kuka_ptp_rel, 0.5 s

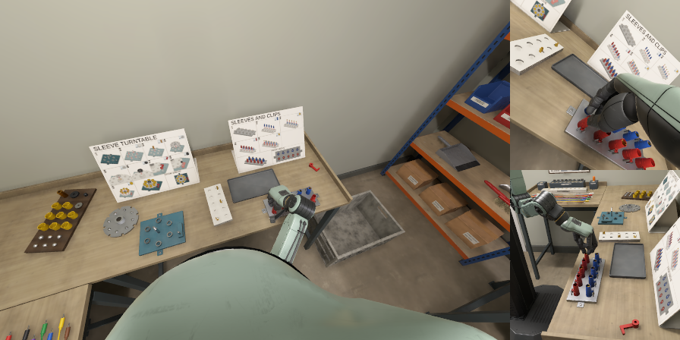R joints 45 -1 111 29 -82 -44, 474 -234 78, 6 1 -100, 100 4 6, 2, tips 19 48 149, 32 69 150, 8 70 150, -13 49 75. Torso joints 761. Base. Head -17 52. Camera 102 -22 884, 59 -18 -79, -29 -96 0

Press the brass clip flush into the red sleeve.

PTP_REL {A1 0.45, A2 -0.17, A3 1.17, A4 2.04, A5 1.24, A6 -0.39}
GRIP(3.6)
SET_index({index_x 0.0, index_y 1.0, index_z 0.0})
SET_middle({middle_x 0.0, middle_y 1.1, middle_z 0.0})
